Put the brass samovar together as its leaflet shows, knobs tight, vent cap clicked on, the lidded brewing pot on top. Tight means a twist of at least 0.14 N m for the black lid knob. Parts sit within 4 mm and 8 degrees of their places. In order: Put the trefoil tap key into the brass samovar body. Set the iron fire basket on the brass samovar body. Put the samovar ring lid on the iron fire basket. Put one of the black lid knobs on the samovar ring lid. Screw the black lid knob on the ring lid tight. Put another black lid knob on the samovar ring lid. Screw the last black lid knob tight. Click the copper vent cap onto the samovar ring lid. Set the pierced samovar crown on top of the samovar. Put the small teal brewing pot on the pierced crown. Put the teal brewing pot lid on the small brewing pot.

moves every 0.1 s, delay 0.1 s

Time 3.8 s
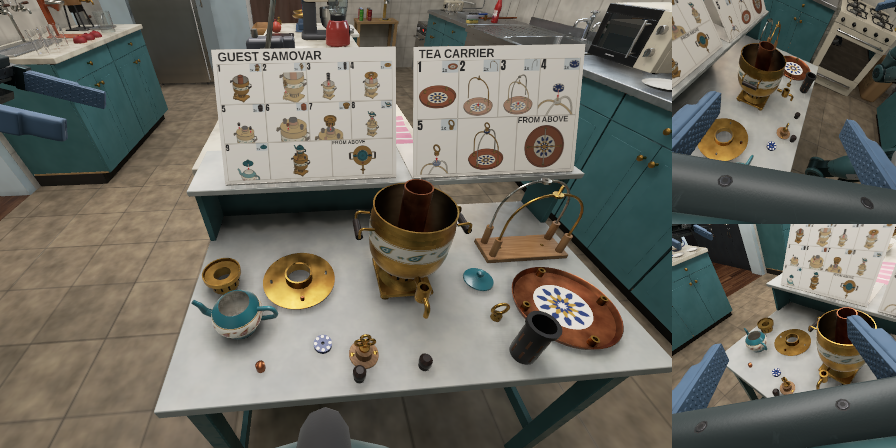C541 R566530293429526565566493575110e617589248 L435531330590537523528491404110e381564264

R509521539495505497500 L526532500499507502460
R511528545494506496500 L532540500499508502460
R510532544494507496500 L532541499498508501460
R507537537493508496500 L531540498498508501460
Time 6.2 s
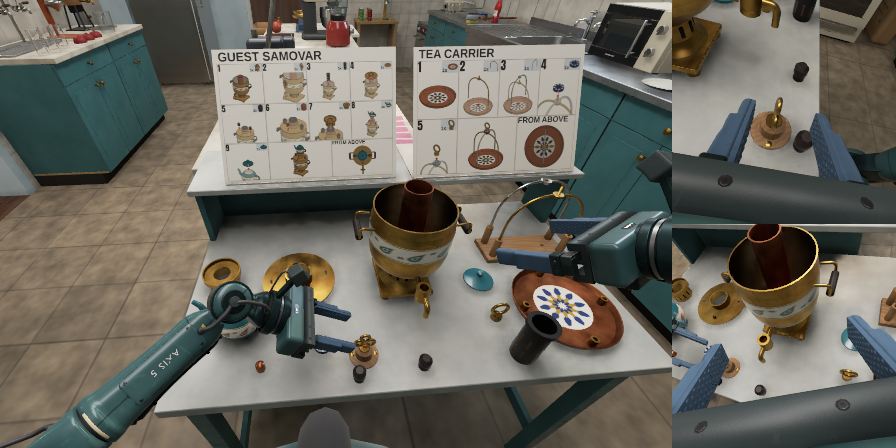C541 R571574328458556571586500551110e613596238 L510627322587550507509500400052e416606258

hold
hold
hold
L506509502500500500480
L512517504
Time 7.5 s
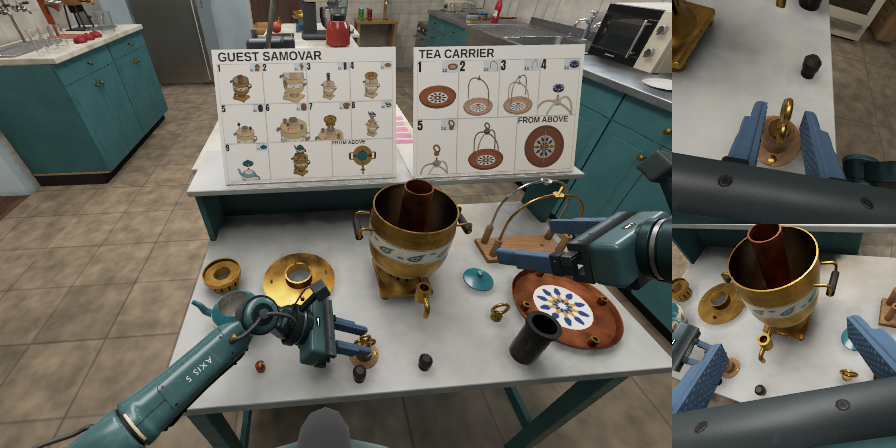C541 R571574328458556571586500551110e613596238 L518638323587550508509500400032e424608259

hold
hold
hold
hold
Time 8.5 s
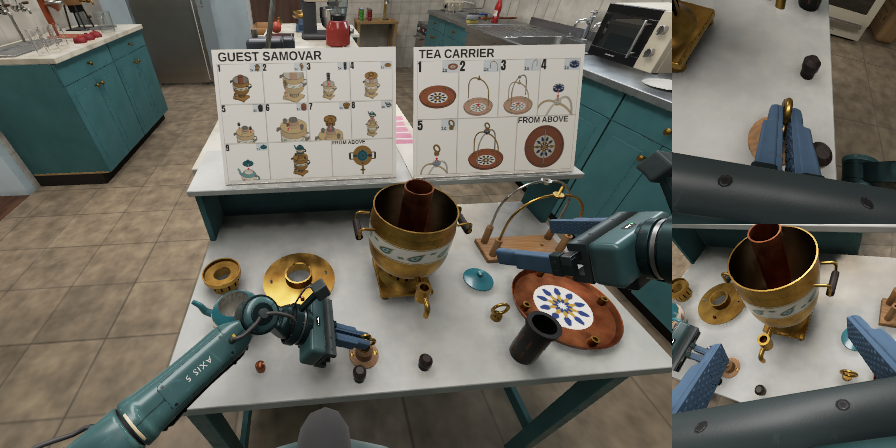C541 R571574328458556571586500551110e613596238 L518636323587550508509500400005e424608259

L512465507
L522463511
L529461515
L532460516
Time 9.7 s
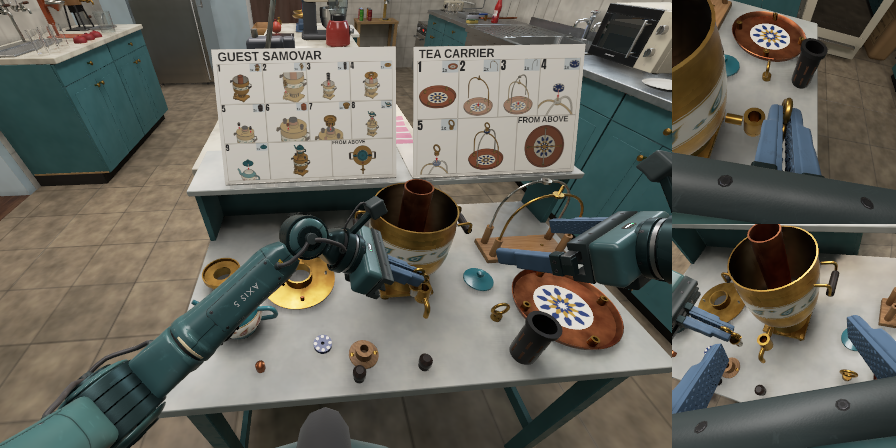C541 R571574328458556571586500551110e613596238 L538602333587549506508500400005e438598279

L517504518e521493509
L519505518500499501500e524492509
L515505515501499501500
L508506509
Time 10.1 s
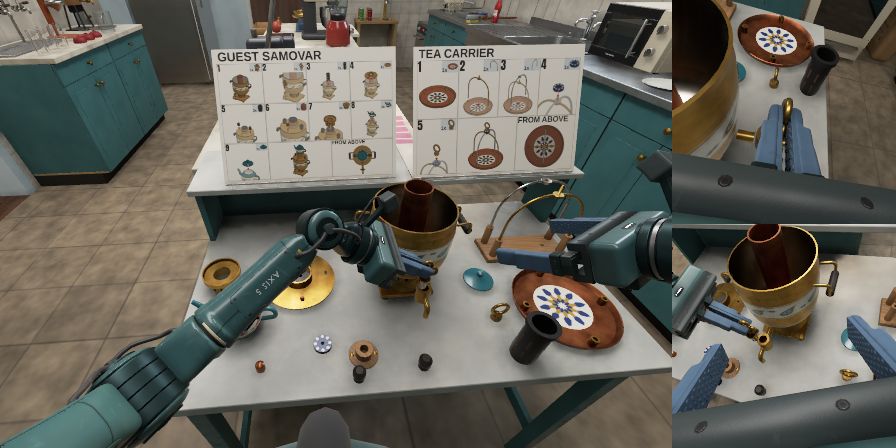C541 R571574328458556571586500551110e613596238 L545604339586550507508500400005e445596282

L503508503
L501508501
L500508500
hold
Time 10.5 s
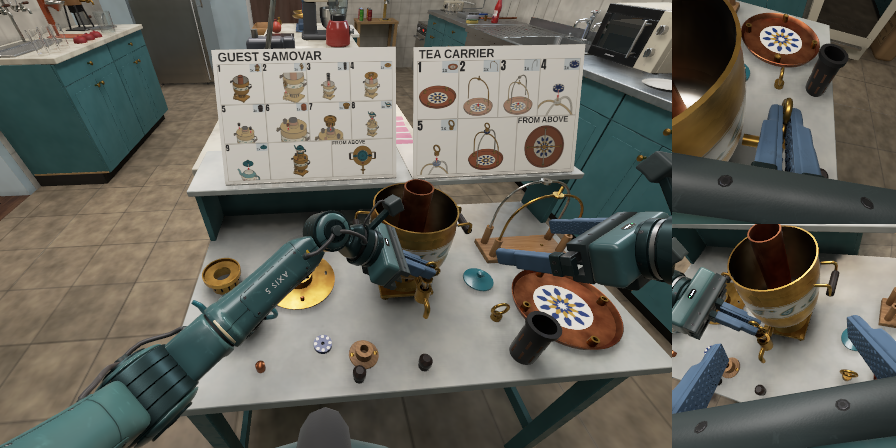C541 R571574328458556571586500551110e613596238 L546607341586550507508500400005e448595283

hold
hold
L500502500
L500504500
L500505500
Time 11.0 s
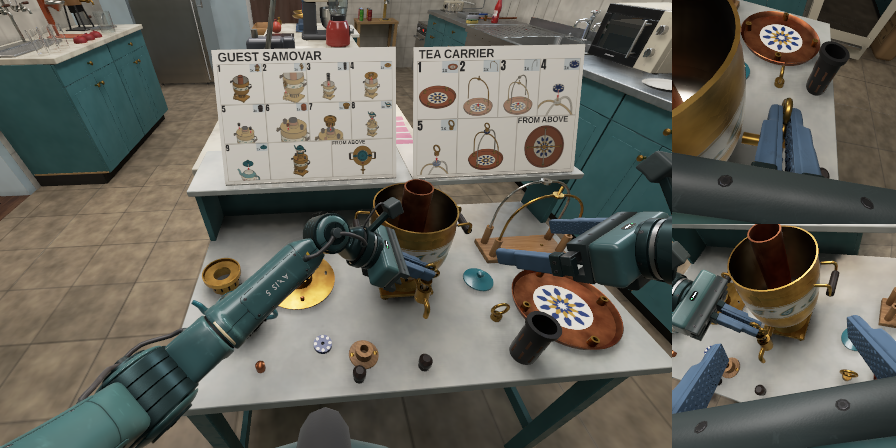C541 R571574328458556571586500551110e613596238 L546608341586550507508500400005e448595282

L500505500
L500506500
L500506500
L500505500
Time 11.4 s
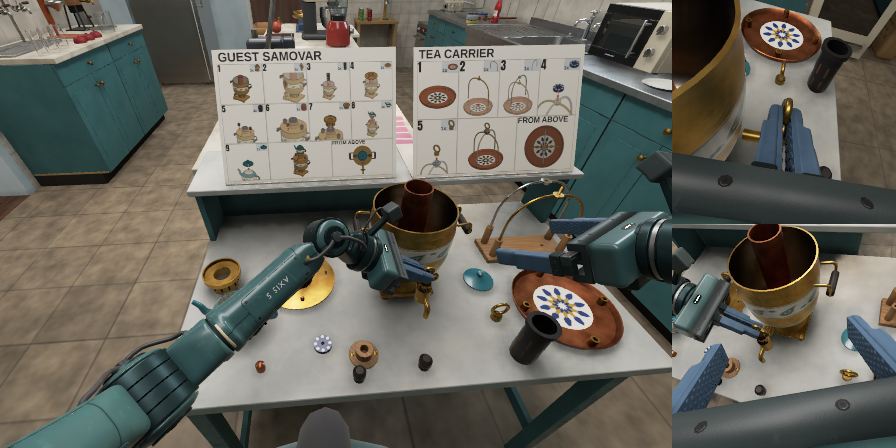C541 R571574328458556571586500551110e613596238 L546611341586550507508500400005e448596282

L500505500
L500504500
L500502500
hold
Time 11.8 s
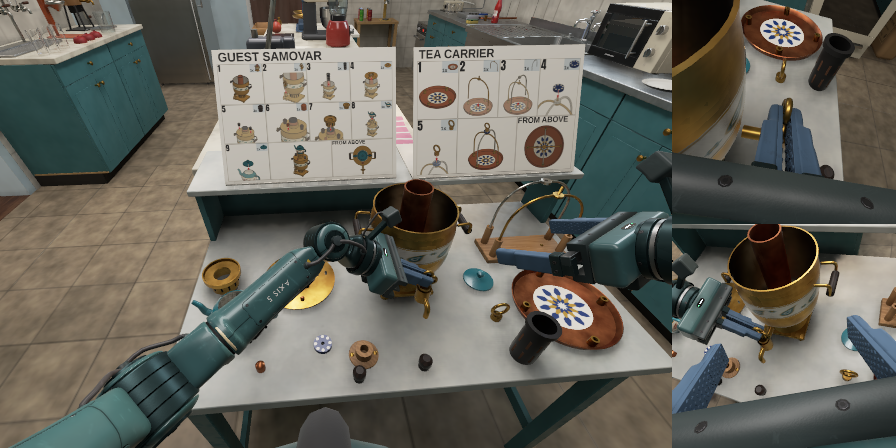C541 R571574328458556571586500551110e613596238 L546613341587549507508500400005e448596281

L500502500
hold
L500502500500500500510
L500502500500500500509
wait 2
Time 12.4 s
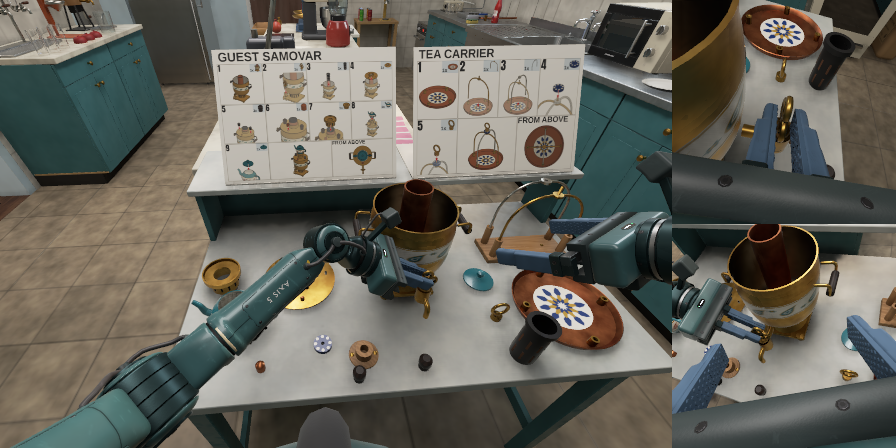C541 R571575328458556571586500551110e613596238 L546613341587549507508500400014e448596281

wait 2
R513519495499504499500e490511481 L494487500
R526539491498508499492 L487475499
R531546488498509499500 L482471498500499500500
R531546488497509498500 L478473496499497500500
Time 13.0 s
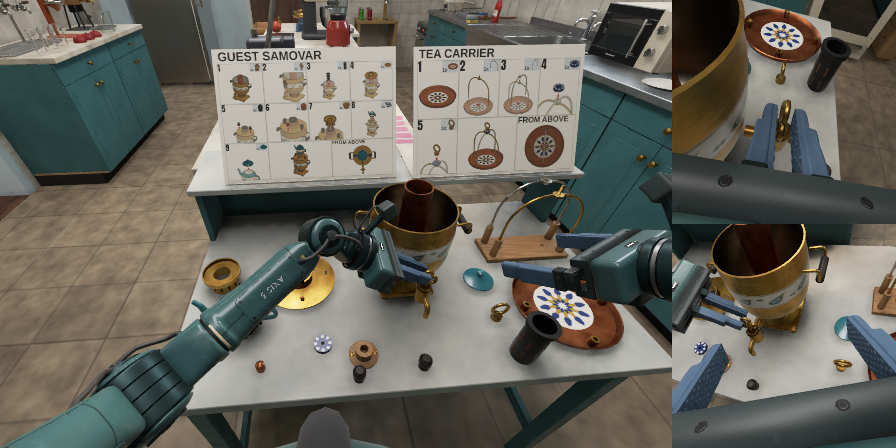C541 R576582326462558573589500546106e609600230 L543608340587549508508500400014e446596282

R530546489497509498500 L468476493499494499500
R531547489497510499500 L458479490498491498500e465511483
R531546488497510499500 L454481489498490497500
R529543489498509498500 L453480489498489497500
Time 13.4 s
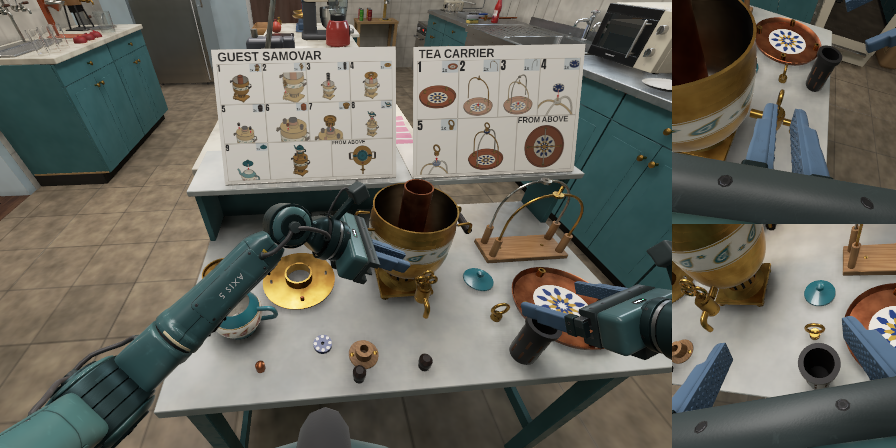C541 R589602321474561575594500533102e601603213 L530597337586548514517499401014e433597279

R518526493 L453481489498489497500
R506509497499502500500 L453481489499489498500
L452481488499489498500
L453481488498489497500e468499474
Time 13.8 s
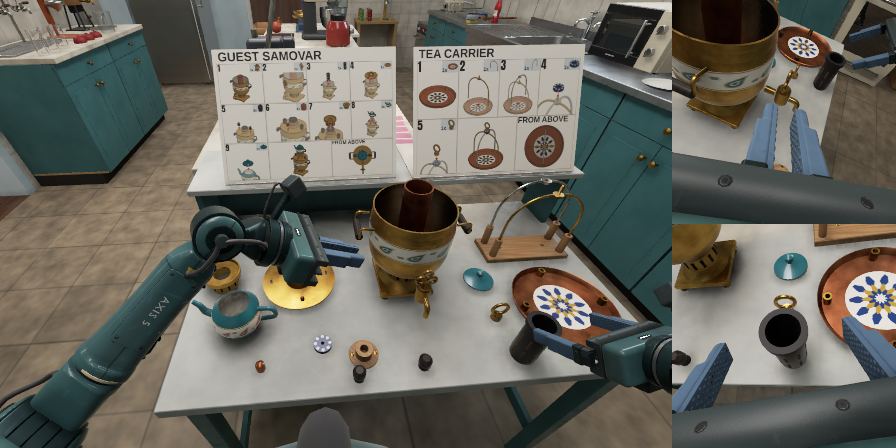C541 R598615318481563575597500525102e596604207 L509588333585545528533496406014e417599269

L452483490498489498500e470498473
L451484491498489499500
L450486492498488500500
L449488493498487500500
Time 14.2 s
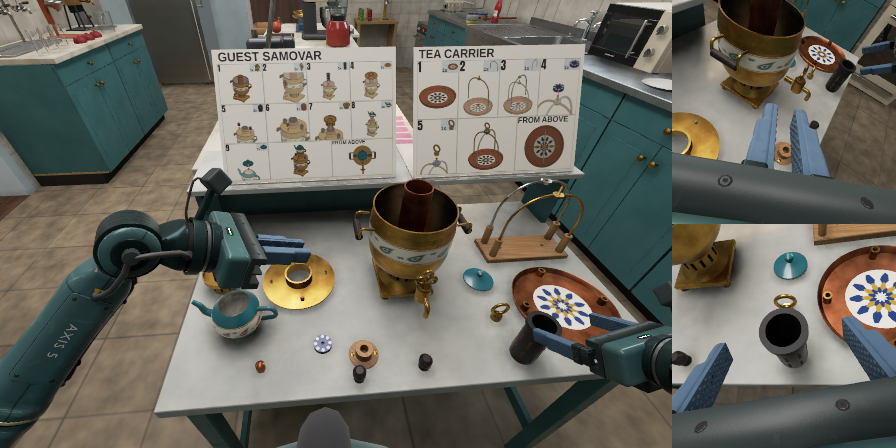C541 R598614318481563575597500525102e596604207 L488581328580544541549492413014e403598258

L448490494499486501500
L446492495499485503500
L446495496498484504500e476484468
L444497497498484505500e481485468
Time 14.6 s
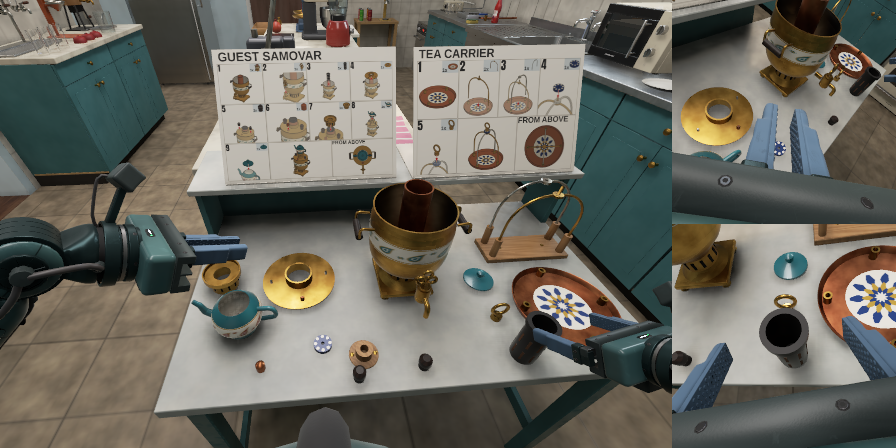C541 R598614318481563575597500525102e596604207 L466576325569547555566492425014e390592244

L444498498498484506500
L443498498498483506500
L442499498498483506500
L446500498498484506500
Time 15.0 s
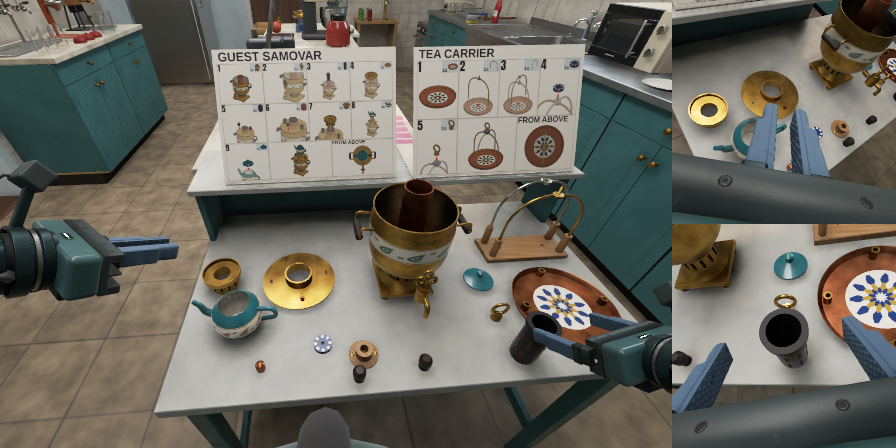C541 R598614318481563575597500525102e596604207 L442575323550553568582496443014e382586230

L465500499499490504500
hold
hold
L499501501499499500500
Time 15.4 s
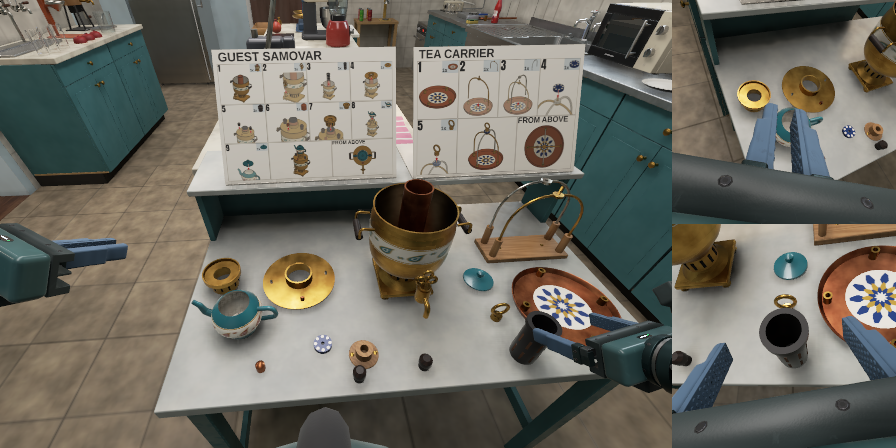C541 R598614318481563575597500525102e596604207 L427575322537556574590500456014e382584224

hold
hold
R497506507500499500480
R494513513
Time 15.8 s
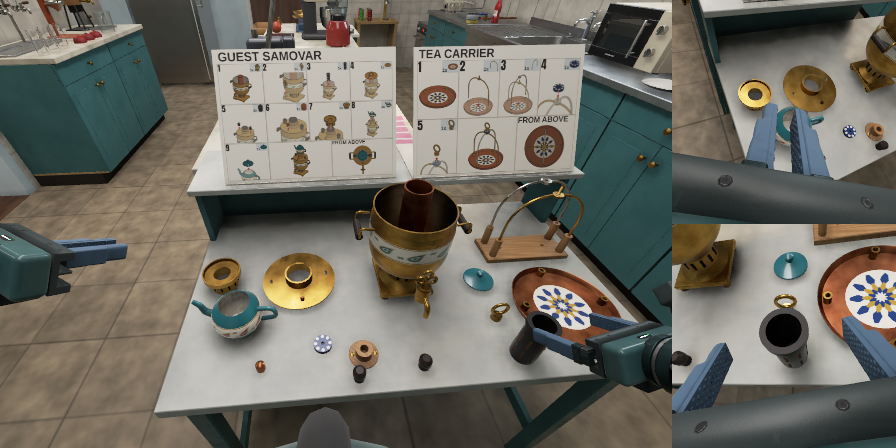C541 R598614318481563575597500525102e596604207 L427575322536557574590499456014e381584224

R495515514
R496514512
R497512509
R498509507
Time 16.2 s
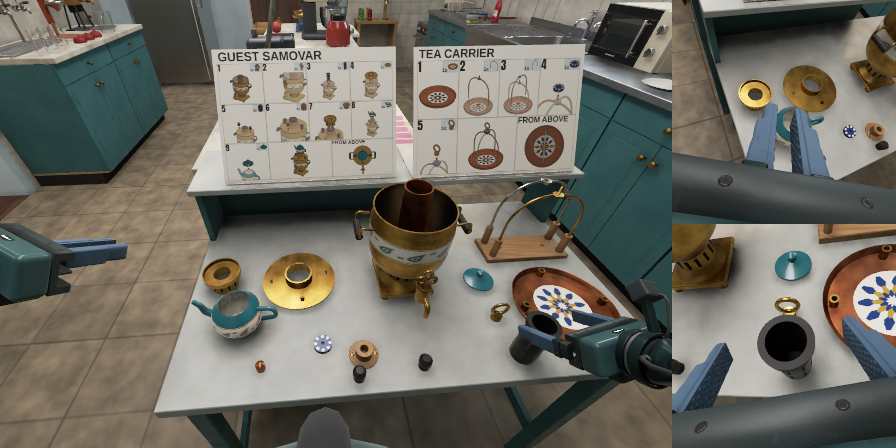C541 R595620324480563575597500526102e595606211 L427575322536557574590499456014e381584224

hold
hold
R500500500
R500500500500500500464
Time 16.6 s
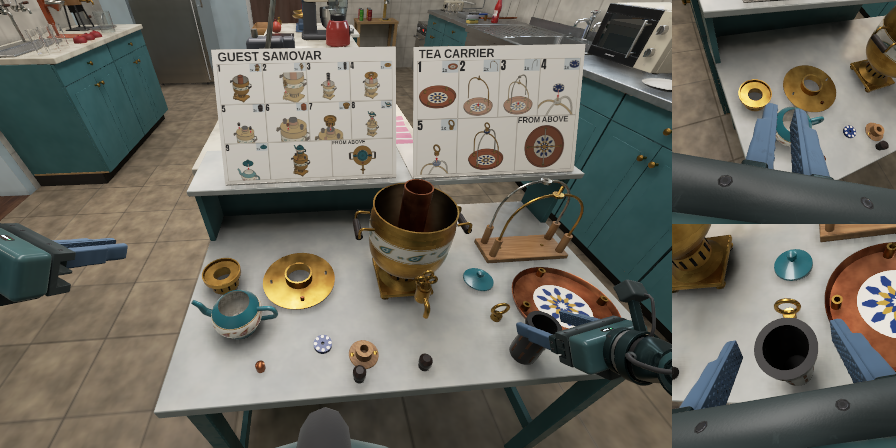C541 R595623326480563575597500526082e594607212 L427575322536557574590499456014e381584224

hold
hold
hold
hold
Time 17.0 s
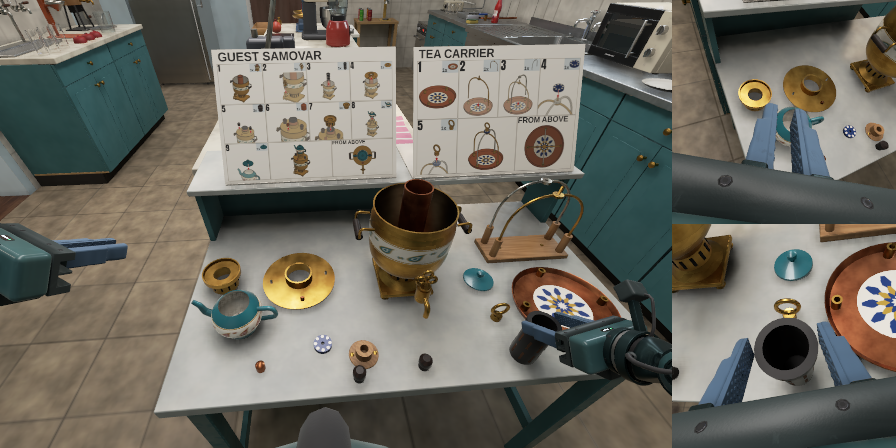C541 R595622326480563575597500526056e594607212 L427575322536557574590499456014e381584224

hold
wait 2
R500487500
R499473501e505499508
R495463507
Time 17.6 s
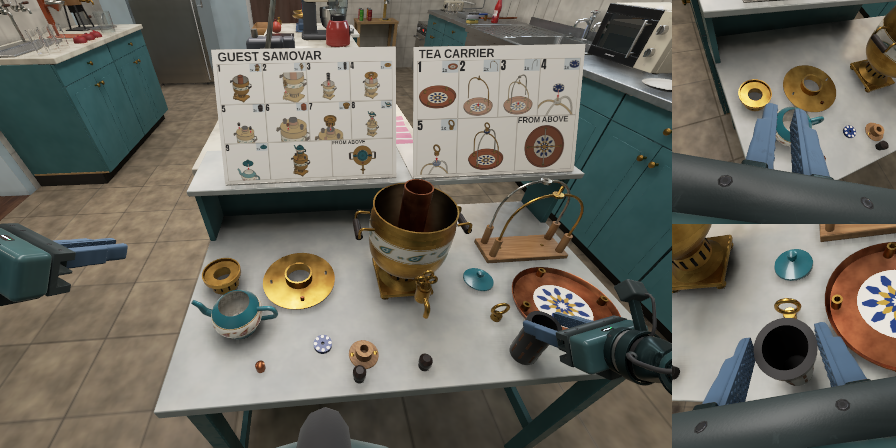C541 R595621326480563575597500526055e595607213 L427575322536557574590499456014e381584224

R490460513
R485456518501499500500
R483455520501498500500
R482455521
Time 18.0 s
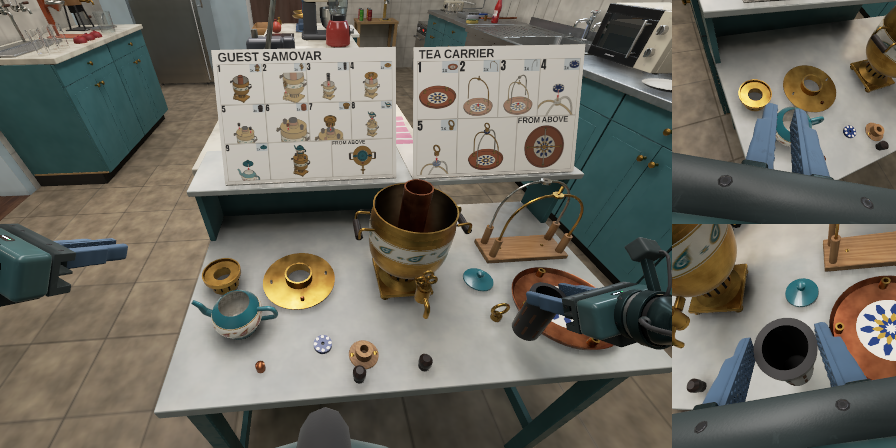C541 R591604330480563575596500526055e600606223 L427575322536557574590499456014e381584224

R482454521500499500500
R482454521500499500500
R483455521500498500500
R483455521
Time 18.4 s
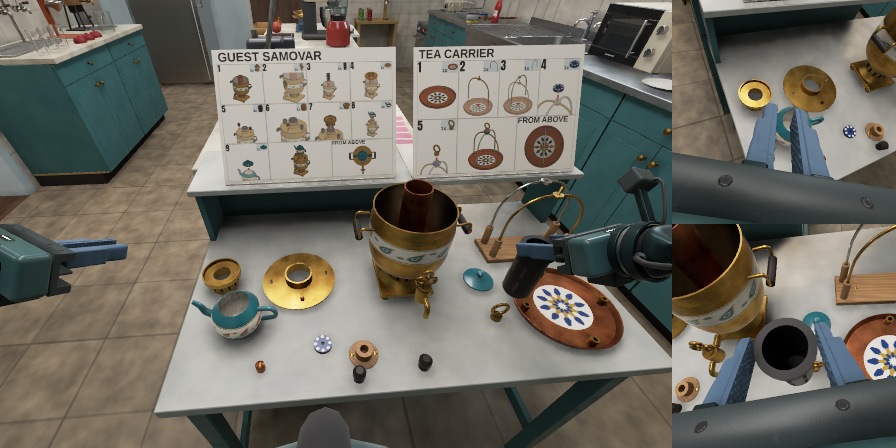C541 R583584339478564574596500528055e607600244 L427575322536557574590499457014e381584224

R483454521e501477552
R482454521501499500500
R481454522501498500500
R480458522
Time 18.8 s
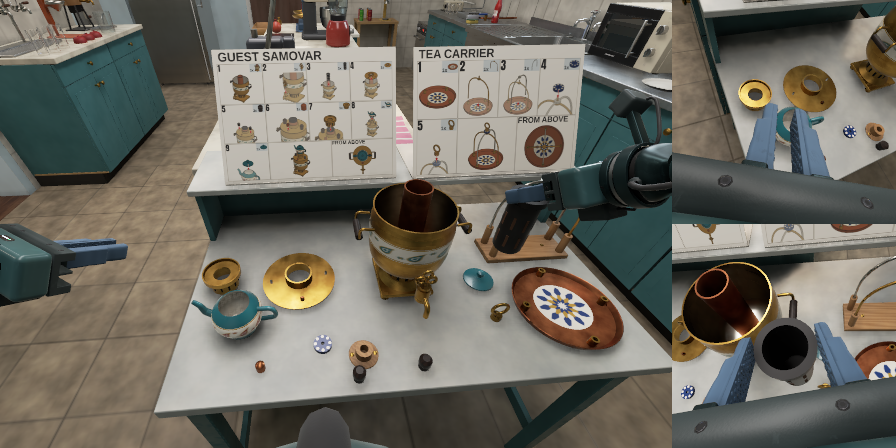C541 R575565348477564573595500530055e609590266 L427575322536557574590499457014e381584224

R477463523501498501500
R472473524501497501500
R468482524501496500500
R463492525501496500500e473490526
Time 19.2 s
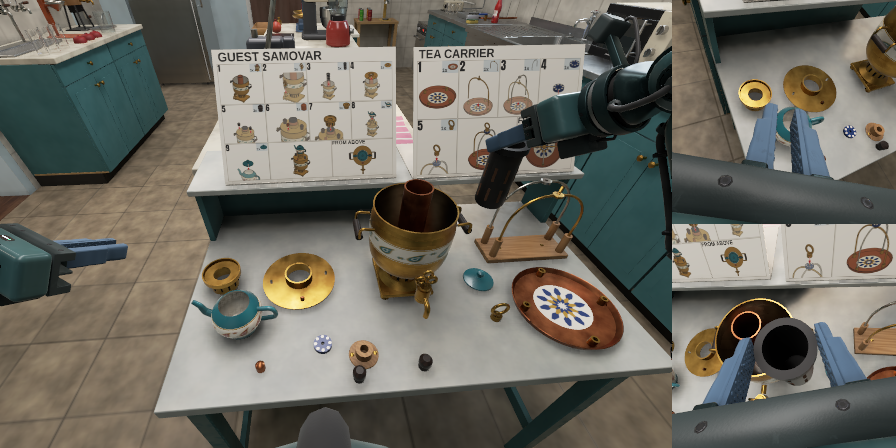C541 R565549358474564573594500534055e603578284 L427575322536557574590499457014e381584224

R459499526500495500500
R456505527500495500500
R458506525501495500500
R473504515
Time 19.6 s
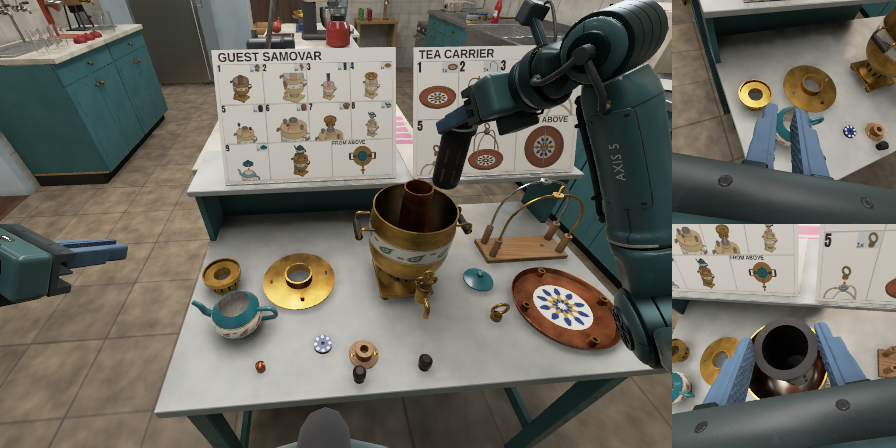C541 R548548369469564570592500540055e592574294 L427575322536557574590499457014e381584224

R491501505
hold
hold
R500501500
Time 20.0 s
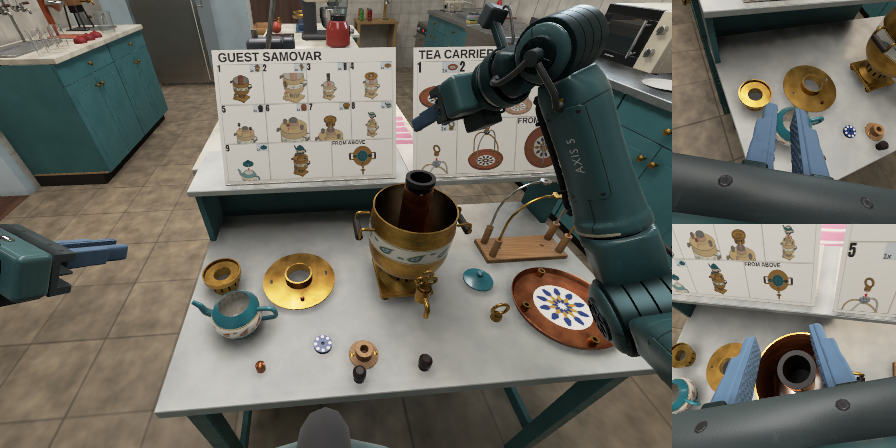C541 R540549373467563570591499542046e588573296 L427575323536557574590499456014e381584224

hold
R500500500500500500536
R500509500
R500523500
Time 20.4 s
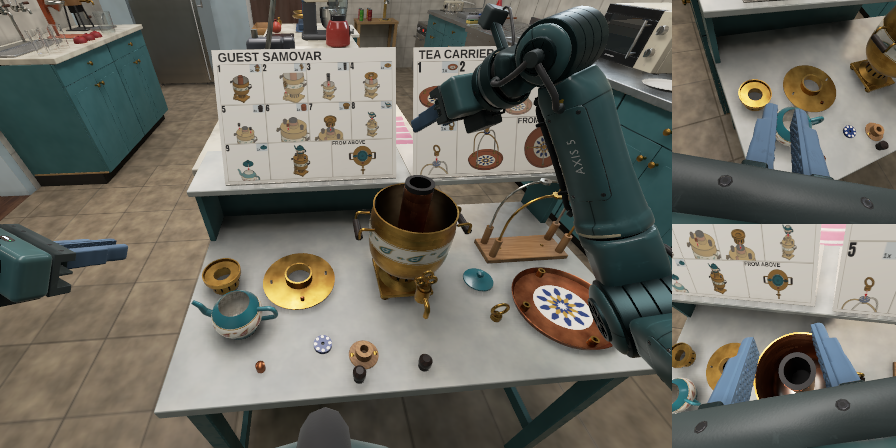C541 R540549373467563570591499542054e588573296 L427575322536557574590499456014e381584224

R500531500
R500532500500500501500
R500532499
R500532499
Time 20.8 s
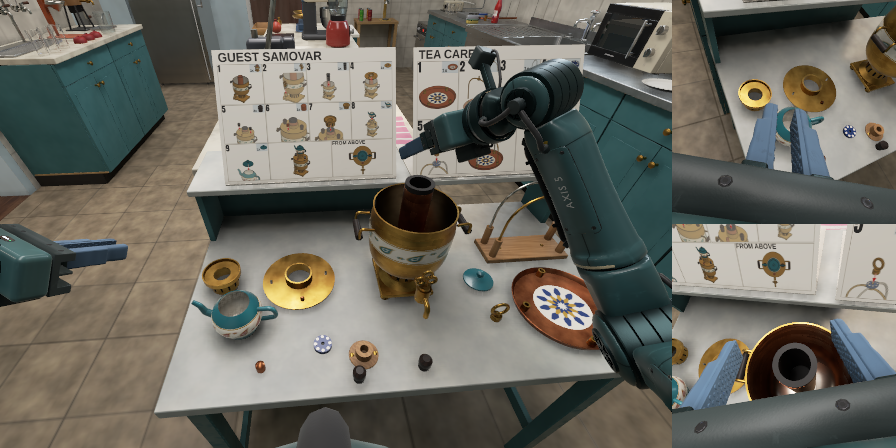C541 R541562373467563570591500542082e590580291 L427575322536557574590499456014e381584224

R500531499e500517486
R500528500e499516487
R500522500
R500516500
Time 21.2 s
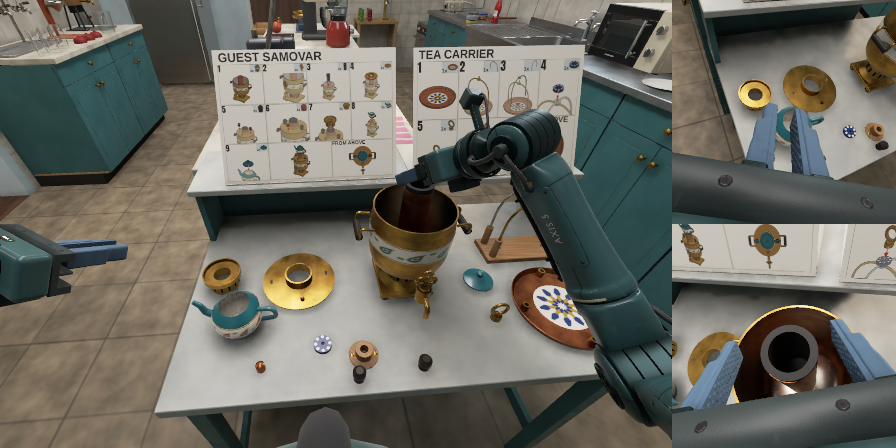C541 R541575373467563570591500542082e590588285 L427575322536557574590499456014e381584224

R500509500
R500503500
hold
R500500500500500501464
hold
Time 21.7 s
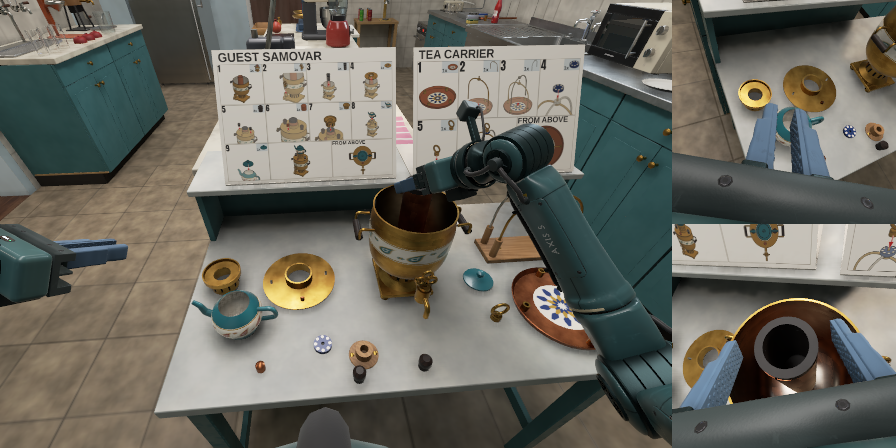C541 R541578373467563570591500542082e591590283 L427575322536557574590499456014e381584224

hold
hold
hold
hold
